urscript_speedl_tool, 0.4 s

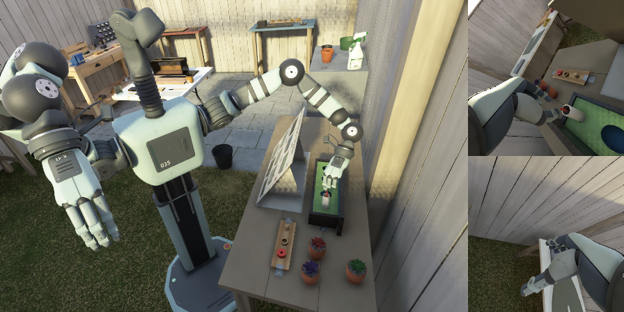R -244 298 271, 0 100 0, 54 0 -84, 81, tips 13 -10 103, 18 89 104, 3 90 105, -11 90 102. L 257 669 663, -6 100 -5, 65 8 75, 10, tips 13 -23 104, 13 -55 106, 6 -36 62, -8 -34 55. Base. Camera 1693, -7 60 80, 99 12 0

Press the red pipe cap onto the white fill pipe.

speedl(in_tool([0.000, 0.000, 0.000, 0.00, 0.00, 0.00]), a=5) # right
rq_move(0) # right
set_thumb([0.000, 0.000, 0.000]) # right
set_index([0.000, 0.000, 0.000]) # right
set_middle([0.000, 0.000, 0.000]) # right
set_ring([0.000, 0.000, 0.000]) # right
speedl(in_tool([-0.002, -0.001, -0.007, 0.00, 0.00, 0.00]), a=5) # left
rq_move(226) # left
set_thumb([0.000, 0.000, 0.000]) # left
set_index([0.000, 0.000, 0.000]) # left
set_middle([0.000, 0.000, 0.000]) # left
set_ring([0.000, 0.000, 0.000]) # left
set_base([0.000, 0.000, 0.000])
